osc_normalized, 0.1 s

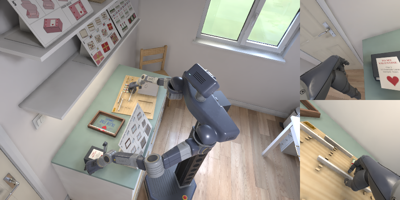R 265 -745 34, 5 -2 -100, 90 -43 5, 9, tips 15 30 125, 16 64 125, 6 44 74, -10 40 66, -22 40 59. L 692 43 143, 1 -14 -99, -100 8 -2, 64, tips 15 7 125, 15 -101 125, 6 -44 74, -9 -40 66, -21 -40 60. Base. Camera 611 697 1422, -25 -66 -70, -96 27 9

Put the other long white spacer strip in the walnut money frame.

[-0.001, -0.001, -0.005, 0.000, 0.000, 0.000, 0.82, 0.000, 0.000, 0.000, 0.000, 0.000, 0.000, 0.000, 0.000, 0.000, 0.000, 0.000, 0.000, 0.000, 0.000, 0.000, 0.000, 0.000, 0.000, 0.000, 0.000, 0.000, -0.32, 0.000, 0.000, 0.000, 0.000, 0.000, 0.000, 0.000, 0.000, 0.000, 0.000, 0.000, 0.000, 0.000, 0.000, 0.000, 0.000, 0.000, 0.000]
